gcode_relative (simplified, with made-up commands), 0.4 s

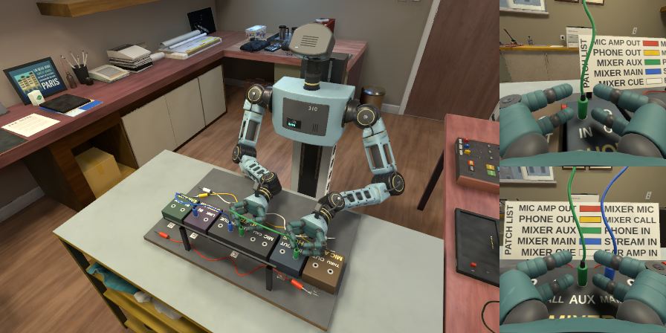R 656 -5 101, 100 -1 -2, -1 -100 2, 24, tips 19 -20 110, 19 21 109, -19 21 109, -19 -20 109. L 656 181 100, 98 -18 -3, -18 -98 2, 23, tips 19 20 110, 19 -20 109, -19 -19 109, -19 20 109. Base. Camera 1132 319 777, -68 -40 -61, -48 88 -4

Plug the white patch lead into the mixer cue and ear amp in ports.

T1 G91 G1 X-49.8 Y-32.1 Z14.7 A-7.6 B9.3 C8.0 S21.8
T1 M100 (index) 0.0 -1.5 0.0
T2 G91 G1 X-52.3 Y7.6 Z16.3 A7.0 B9.8 C-5.5 S22.2
